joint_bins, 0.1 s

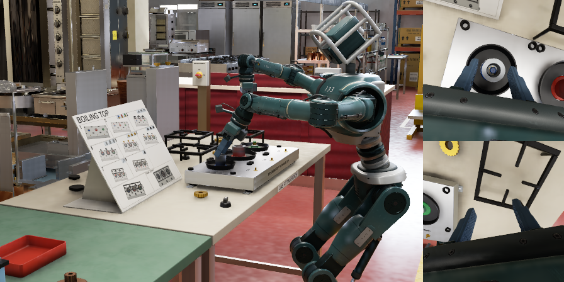R joints 121 74 -101 110 -76 105 38, 385 -361 1010, -1 -1 -100, 0 -100 1, 64. L joints 95 55 -93 109 -103 64 34, 536 199 933, 48 -21 -86, -40 -92 0, 53. Torso joints 314. Base. Camera 686 2290 1362, -6 -98 -18, -100 6 0

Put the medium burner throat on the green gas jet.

128 128 128 128 128 128 128 149 136 127 133 123 144 144 125 123 128 128 128 128
